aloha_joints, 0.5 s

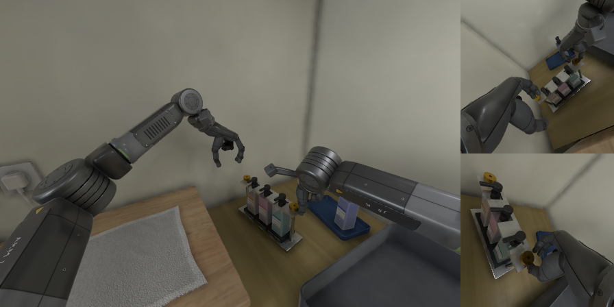R joints 106 6 -89 70 -117 76 -118, 639 41 908, -1 -1 -100, 100 8 -1, 25, tips 20 29 123, 23 69 126, 6 69 125, -10 41 66, -21 39 59. L joints 115 45 -79 65 102 -79 -17, 630 280 1042, -1 1 -100, -77 64 1, 54, tips 15 -12 124, 24 -81 125, 6 -81 125, -10 -41 66, -22 -39 60. Torso joints 176. Base. Head 25 14. Camera 170 38 1292, 82 42 -40, 42 -90 -8
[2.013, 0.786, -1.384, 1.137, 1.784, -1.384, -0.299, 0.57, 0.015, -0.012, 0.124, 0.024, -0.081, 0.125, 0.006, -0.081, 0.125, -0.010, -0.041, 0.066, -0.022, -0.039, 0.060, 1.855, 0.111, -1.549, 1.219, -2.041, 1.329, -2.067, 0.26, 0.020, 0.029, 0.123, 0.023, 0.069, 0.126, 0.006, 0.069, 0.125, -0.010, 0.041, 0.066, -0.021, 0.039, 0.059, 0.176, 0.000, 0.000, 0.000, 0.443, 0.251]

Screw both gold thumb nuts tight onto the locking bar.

[2.013, 0.789, -1.383, 1.140, 1.785, -1.384, -0.300, 0.57, 0.015, -0.011, 0.124, 0.025, -0.081, 0.125, 0.006, -0.082, 0.126, -0.010, -0.041, 0.066, -0.021, -0.039, 0.060, 1.854, -0.004, -1.550, 1.068, -2.042, 1.302, -2.087, 0.06, 0.035, 0.045, 0.117, 0.023, 0.070, 0.126, 0.006, 0.069, 0.125, -0.010, 0.041, 0.066, -0.021, 0.039, 0.059, 0.176, 0.000, 0.000, 0.000, 0.440, 0.251]
